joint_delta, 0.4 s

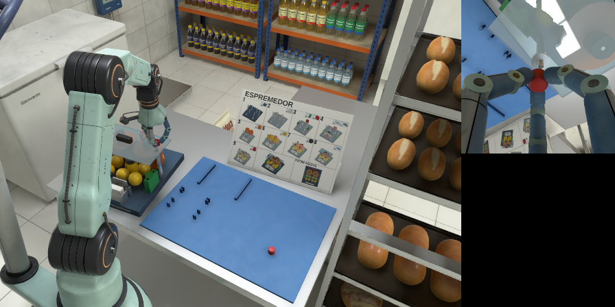R joints -23 16 99 -5 55 1, 431 181 206, 0 -1 -100, 91 42 0, 15, tips 0 -15 145, 13 8 145, -15 8 146. Torso joints 221. Base. Camera -308 -531 1022, 65 37 -66, 50 -87 1

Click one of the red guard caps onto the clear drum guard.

R497508504501485504485t500520488i473485480m528484479
